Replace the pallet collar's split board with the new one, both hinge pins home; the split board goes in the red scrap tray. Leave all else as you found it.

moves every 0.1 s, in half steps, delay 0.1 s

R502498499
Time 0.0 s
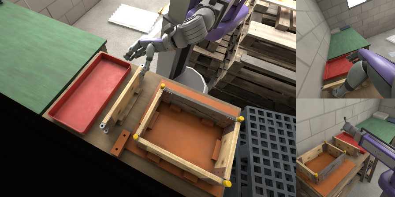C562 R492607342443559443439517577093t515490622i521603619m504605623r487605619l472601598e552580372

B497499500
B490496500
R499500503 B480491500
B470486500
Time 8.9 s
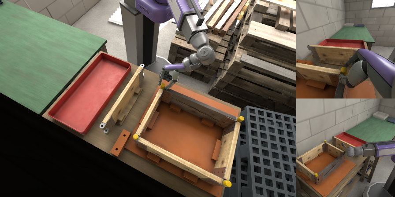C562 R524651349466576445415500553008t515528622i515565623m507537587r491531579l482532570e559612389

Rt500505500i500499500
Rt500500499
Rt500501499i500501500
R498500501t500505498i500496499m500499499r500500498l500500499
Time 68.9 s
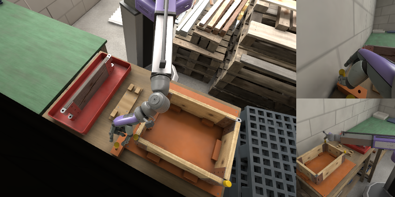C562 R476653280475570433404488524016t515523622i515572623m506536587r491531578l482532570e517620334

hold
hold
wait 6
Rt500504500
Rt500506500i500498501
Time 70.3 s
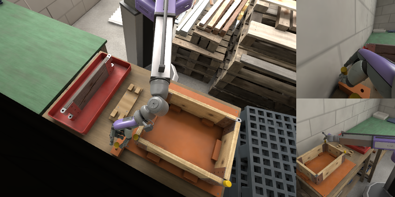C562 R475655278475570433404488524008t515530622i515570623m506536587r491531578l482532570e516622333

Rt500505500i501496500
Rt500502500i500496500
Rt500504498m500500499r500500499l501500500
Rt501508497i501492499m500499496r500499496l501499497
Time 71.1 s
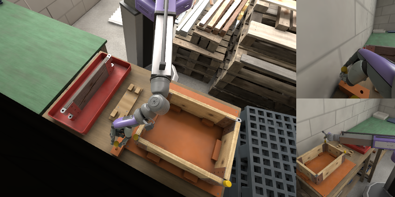C562 R476649278475570433404488524001t515534622i515565623m506534583r492530575l483531566e517619333

R515392506502500492500m500499496r500499496
R515386506505500488500m500499496r500499496l501499496
R523388508504498486500m500499496r500499496l501500496
R537394509502496487500m500499496r500499496
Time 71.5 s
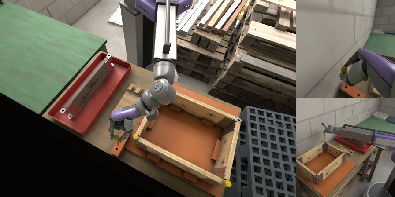C562 R479628279480573434403494523000t515534622i515565622m506533578r492529571l484530561e518599334

R562416514501492490500m501499496r500499496
R587446521502488495500m501499496r500499496l500500498
R603476525501484497500
R610490526499484498500m500500497r500500497l500501499
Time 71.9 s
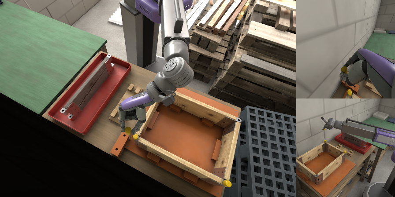C562 R493614283488575435402500517000t515534622i515565622m507532573r492528567l484530558e525582338

R612494525500484500500
R611496523500484500500
R611496523500484500500m500501498r500501498
R609496524500484500500
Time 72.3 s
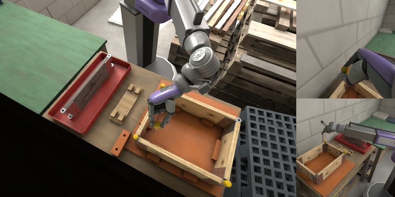C562 R516613288496575434400500506000t515534622i515565622m507532571r492528565l483531557e541581346

R610494526502482499500
R609494524502482499500
R612494525499484498500
R611496523499484498500
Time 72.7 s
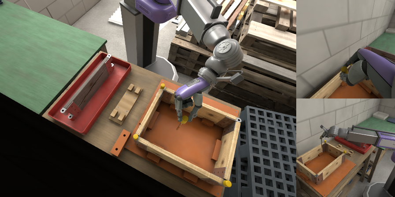C562 R539613293503575434400500495000t515534622i515565622m507533570r492529565l483531557e557580354

R609496524500484500500
R609496524500482500500
R610494526500482500500
R608494525502484499500
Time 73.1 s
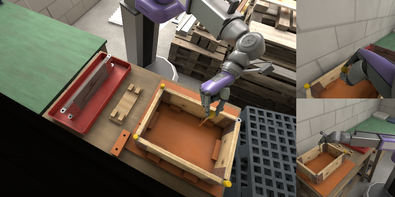C562 R562612298511575435401499483000t515534622i515565622m507533570r492529565l483531557e573580361

R608496522501484497500
R611496523499484498500
R609496524500484500500
R608494525500484500500
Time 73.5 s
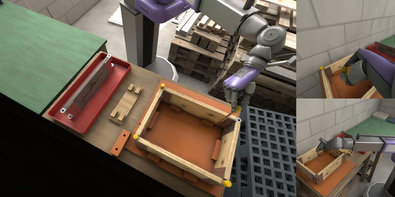C562 R584612303518575436404500473000t515534622i515565622m507533570r492529565l483531557e588580367

R607500523500482500500
R601510522500484500500
R579526518502488499500
R544538510501492497500
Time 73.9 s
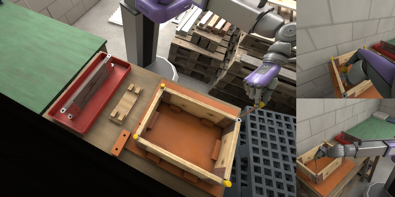C562 R606613307524575439407499463000t515534622i515565622m507533570r492529565l483531557e603580372

R514536504
hold
R497504502
hold
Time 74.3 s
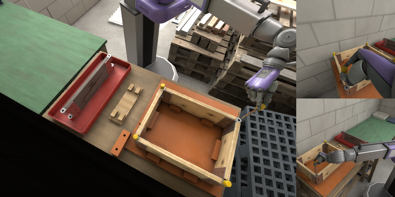C562 R610619308526575439408500460000t515534622i515565622m507533570r492529565l483531557e607586373

hold
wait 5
R496496500
hold
hold
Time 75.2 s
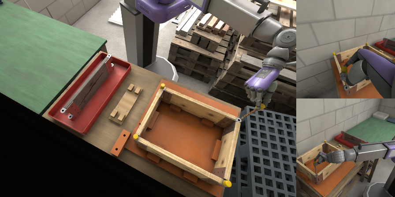C562 R609619308526575439408500460000t515534622i515565622m507533570r492529565l483531557e607586373

hold
R501506502
R501516502501500502500
R501522502
R498524501
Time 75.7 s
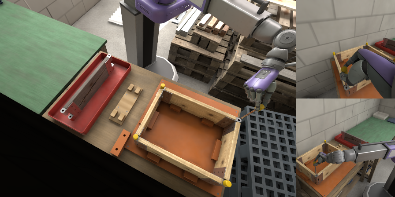C562 R609621308526575440408500460000t515534622i515565622m507533570r492529565l483531557e607587373

R498524501
R498526501
R498536501
R498548501
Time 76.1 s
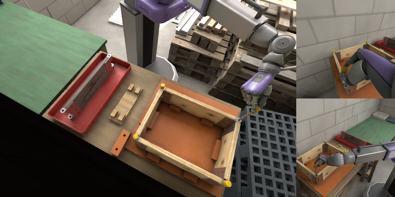C562 R610626308526576440408500460000t515534622i515565622m507533570r492529565l483531557e607591373

R498552501
R498554501
R497554504
R497554502
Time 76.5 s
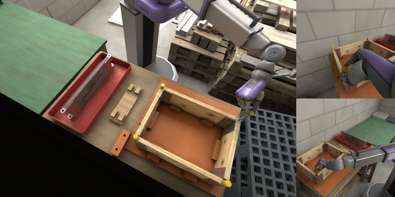C562 R610637308526575440408500460000t515534622i515565622m507533570r492529565l483531557e607601373

R498552501
R498552501
R497542502
R497530502
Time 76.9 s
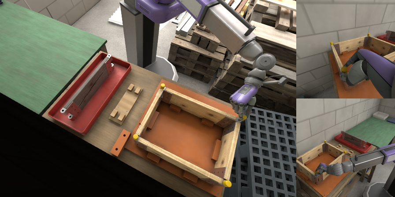C562 R610648308526575440408500460000t515534622i515564622m507533570r492529565l483531557e607610373

R497514502
hold
hold
hold
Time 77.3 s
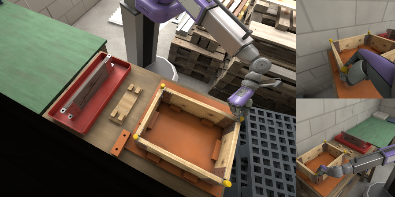C562 R610652308526575440408500460000t516533622i516564622m507533570r492529565l483531557e607614373

hold
Rt500505498i500496499
Rt499500500i500501500r500500501
Rt500499500r500500501
Ri500501500r500500499
Rt500499500i500501500r500500499
Ri500502500
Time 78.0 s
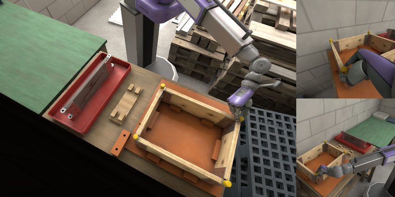C562 R610652308526576440408500460003t516531622i516565622m507533570r492529566l483531557e607614373

Rt500495499i500505500m500500501r500500501
Rt500487499i500510500m500502505r499501506l499501504
Rt499485499i499514500m499501510r499501507l499500506
Rt499486500i499515500m499502512r499501504l499500510
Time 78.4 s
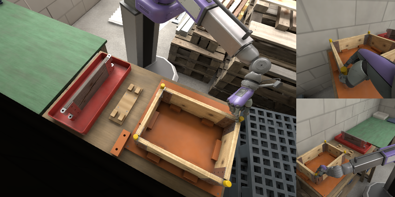C562 R609652308526576440408500460010t516527622i516570622m507533571r492529567l483531558e607614373

Rt499489500i499513500m499502511r500502507l500501507
Ri500508500m500502507
Ri500503500m500501503r500501503l500501502
Ri500499500m500501502r500500502l500500504
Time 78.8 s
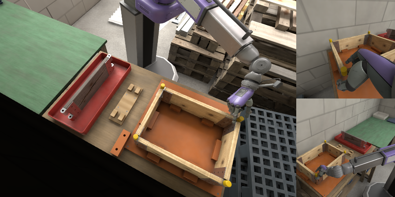C562 R609652308526576440408500460035t515511622i515587622m506535584r492531576l482532566e607614373

R498484501i500497500
R497458504l500500502
R493432516l500500502
R485418536
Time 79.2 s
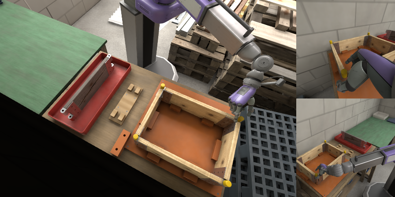C562 R609647309526576440408500460036t515510622i515585622m506536586r492531578l482532570e607611373

R477414554
R473416563
R474428560
R479444548
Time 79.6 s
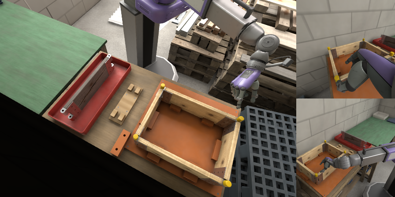C562 R605630319526576440408500460036t515510622i515585622m506536586r492531578l482532571e603597382

R487464530
R493484513
hold
hold
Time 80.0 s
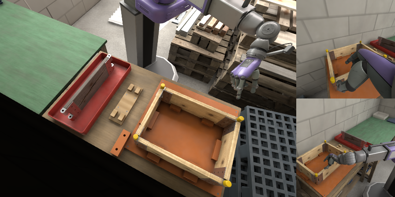C562 R603625324526576440408500460036t515510622i515585622m506536586r492531578l482532571e600590389

hold
hold
hold
hold
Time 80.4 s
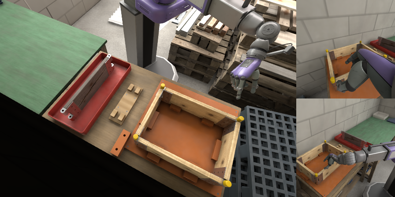C562 R603625324526576440408500460036t515510622i515585622m506536586r492531578l482532571e600590389

hold
hold
hold
hold
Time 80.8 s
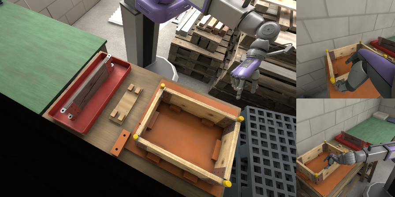C562 R603625324526576440408500460036t515510622i515585622m506536586r492531578l482532571e600590389

done
